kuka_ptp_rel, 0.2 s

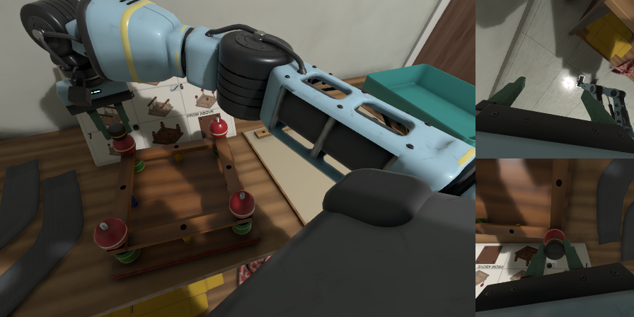R joints 124 5 -84 44 -91 97 -133, 657 -77 156, 0 0 -100, 13 99 0, 34. L joints -16 72 68 118 88 -115 12, 303 548 156, 0 0 -100, 0 -100 0, 110. Torso joints 368. Base. Head -39 47. Camera 190 -50 469, 53 -43 -73, -63 -78 0

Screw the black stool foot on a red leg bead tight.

R: PTP_REL {A1 -0.06, A2 0.00, A3 0.15, A4 -0.04, A5 -0.09, A6 0.04, A7 23.70}
R: GRIP(0.3)
